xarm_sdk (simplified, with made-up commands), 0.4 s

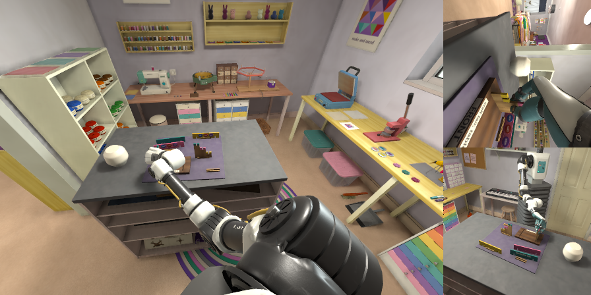R 662 -290 73, 59 -48 -65, 71 69 14, 0, tips 16 39 124, 25 52 126, 7 54 125, -10 42 56, -22 42 51. Base. Head -49 41. Camera 42 -54 655, 49 -57 -66, -76 -65 1
arm.set_servo_cartesian([661.9, -289.6, 73.2, 167.9, 48.5, 124.9])
arm.set_gripper_position(0)
arm.move_thumb(15.7, 38.7, 124.4)
arm.move_index(25.5, 52.0, 125.7)
arm.move_middle(6.9, 54.4, 125.0)
arm.move_ring(-10.5, 42.4, 56.1)
arm.move_little(-21.9, 41.8, 50.6)
base.move(0.0, 0.0, 0.0)
head.move(-49.2, 41.2)

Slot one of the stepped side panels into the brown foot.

arm.set_servo_cartesian([661.8, -290.3, 67.2, 167.8, 48.8, 125.3])
arm.move_thumb(21.5, 73.9, 106.4)
arm.move_index(18.2, 33.3, 116.7)
arm.move_middle(4.9, 38.4, 116.0)
arm.move_ring(-10.7, 42.7, 55.8)
arm.move_little(-21.4, 41.8, 50.5)
base.move(-0.1, 0.1, 0.0)
head.move(-49.1, 41.2)
